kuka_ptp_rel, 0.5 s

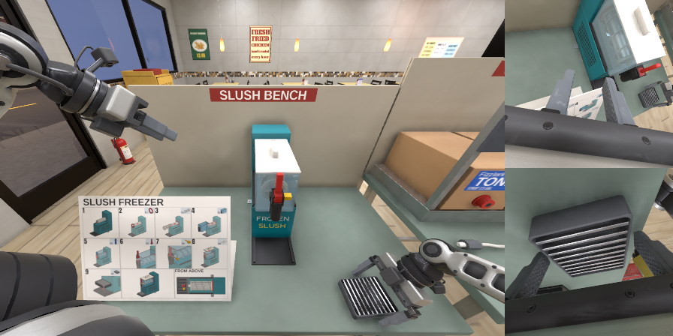R joints 71 29 -107 59 122 -64 -106, 462 -141 23, -29 42 -86, -83 -56 1, 110. L joints 119 110 -75 131 -79 83 29, 327 392 442, 70 -14 -70, 0 -98 19, 37. Torso joints 449. Base. Head 30 33. Camera 117 45 583, 73 42 -54, 50 -87 0

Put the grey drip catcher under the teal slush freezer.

R: PTP_REL {A1 0.72, A2 -0.36, A3 -1.60, A4 -0.28, A5 1.49, A6 0.52, A7 -0.58}
R: GRIP(70.0)
